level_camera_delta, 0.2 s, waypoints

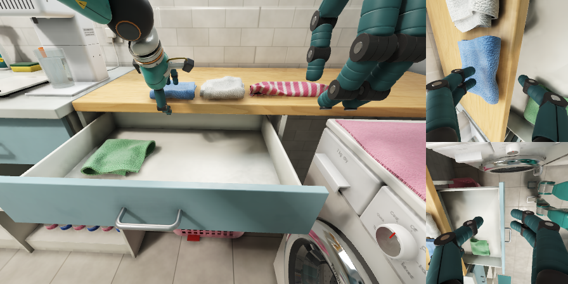R 120 48 194, 0 99 14, -4 14 -99, 47, tips 0 -33 146, 12 32 147, -12 32 147. L -119 163 489, 3 75 66, -3 66 -75, 75, tips 0 47 145, 12 -45 146, -12 -45 147. Base. Head 0 33. Camera 1063, 0 54 84, 100 0 0

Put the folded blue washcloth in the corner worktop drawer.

R500499501500500500501t500500500i500500500m500500500 L496516503501500500501t500501500i500500500m500500500 B500500500 E502500
